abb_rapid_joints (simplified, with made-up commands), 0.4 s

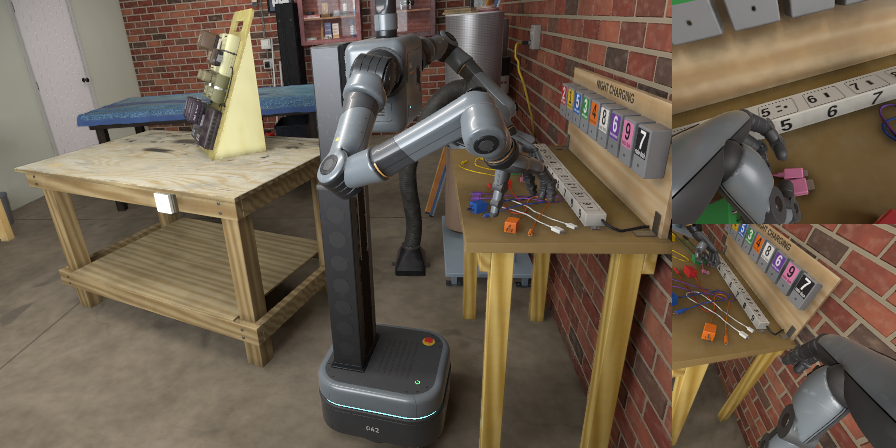R joints -11 46 33 115 90 -91 -39, 421 -431 1059, 3 17 -99, 70 70 14, 96, tips 17 -13 122, 29 106 123, 6 107 125, -18 107 121. L joints 32 94 -72 107 -116 10 -116, 456 310 892, 2 -43 -90, -97 -23 8, 12, tips 17 -27 108, 26 -66 109, 6 -44 75, -13 -40 67. Torso joints 757. Base. Camera 404 -1438 1438, -33 86 -39, 94 33 -8
T_ROB_R: MoveAbsJ [-11.1,45.7,33.5,115.1,89.9,-91.5,-38.8], v10, fine, tool0;
T_ROB_R: g_MoveTo 96.0;
T_ROB_R: Set_thumb [16.8,-12.7,121.9];
T_ROB_R: Set_index [29.1,106.0,123.5];
T_ROB_R: Set_middle [5.6,107.0,124.6];
T_ROB_R: Set_ring [-18.0,106.8,121.1];
T_ROB_L: MoveAbsJ [32.0,94.0,-72.1,106.6,-116.3,10.0,-115.5], v10, fine, tool0;
T_ROB_L: g_MoveTo 12.0;
T_ROB_L: Set_thumb [17.4,-26.6,107.6];
T_ROB_L: Set_index [25.7,-66.1,108.6];
T_ROB_L: Set_middle [5.6,-44.1,75.3];
T_ROB_L: Set_ring [-13.1,-40.4,66.9];
Set_torso [756.7];
Set_base [0.0,0.0,0.0];

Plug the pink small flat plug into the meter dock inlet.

T_ROB_R: MoveAbsJ [-11.1,45.7,33.4,115.1,89.9,-91.5,-38.9], v10, fine, tool0;
T_ROB_L: MoveAbsJ [30.6,88.2,-71.3,101.4,-119.9,10.0,-114.2], v80, fine, tool0;
T_ROB_L: Set_thumb [17.5,-26.6,107.4];
T_ROB_L: Set_index [25.6,-65.4,108.6];
T_ROB_L: Set_middle [5.6,-43.6,75.2];
T_ROB_L: Set_ring [-13.1,-40.4,66.5];
